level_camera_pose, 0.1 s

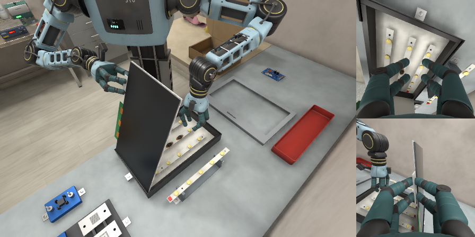R -183 372 454, 76 8 -65, -58 -37 -73, 0, tips 19 -8 130, 19 4 129, -19 7 130, -19 -6 131. L 36 556 443, -13 98 -17, 86 3 -51, 23, tips 19 20 131, 19 -20 131, -19 -20 131, -19 20 131. Base. Camera 645, -3 76 64, 100 3 0
R454593363576508435442463427000t500500500i500500500m500500500r500500500 L509639361487598483586503449023t500500500i500500500m500500500r500500500 B500500500

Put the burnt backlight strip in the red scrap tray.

R453592362575507435441466427000t500521488i500478487m500471480r500527482 L500640357477595477576502435024i500499500
